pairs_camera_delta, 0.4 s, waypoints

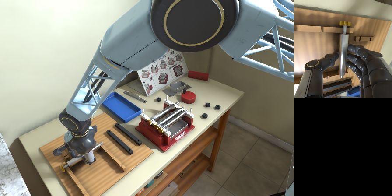R -262 230 810, -18 65 74, -67 -63 40, 22, tips 0 -24 176, 30 22 178, 0 21 178, -30 23 178. Base. Camera 697, -3 -81 -59

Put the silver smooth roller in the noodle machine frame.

position x=+0 y=+0 z=+0 grip=-18 thumb thumb_x=+0 thumb_y=+20 thumb_z=-8 index index_x=+0 index_y=-10 index_z=-4 middle middle_x=+0 middle_y=-11 middle_z=-4 ring ring_x=+0 ring_y=-11 ring_z=-3 | base forward=+0 left=+0 turn_left=+0.0
